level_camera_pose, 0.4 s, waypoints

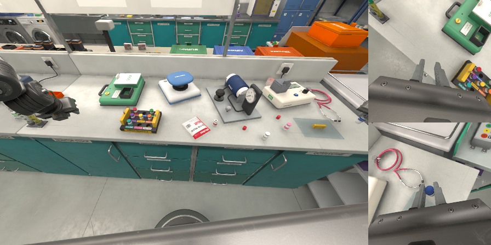R 888 454 435, 55 73 40, 59 0 -81, 20. L -495 402 405, -26 80 54, 90 0 43, 26. Base. Camera 578, 0 76 65, 100 0 0
R722613359555573540559500419020 L376600351474580554590500543026 B500500500

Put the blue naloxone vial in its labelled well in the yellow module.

R685607363544573552577500436014
